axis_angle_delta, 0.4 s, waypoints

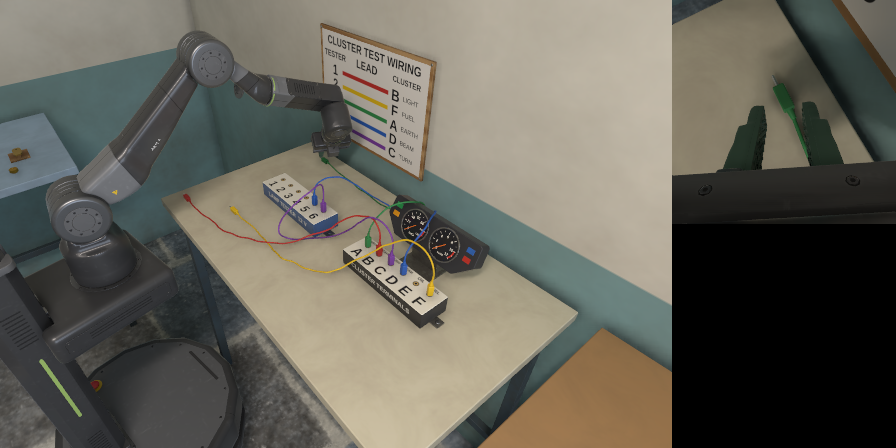R 758 -93 55, 35 53 -77, 83 -55 0, 28. Base. Camera -137 -973 761, 57 54 -62, 68 -74 -2

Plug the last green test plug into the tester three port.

position: 1.4 2.4 -3.7; rotation: 0.72 -0.23 -0.66 0.7
base: 0.0 0.0 0.0
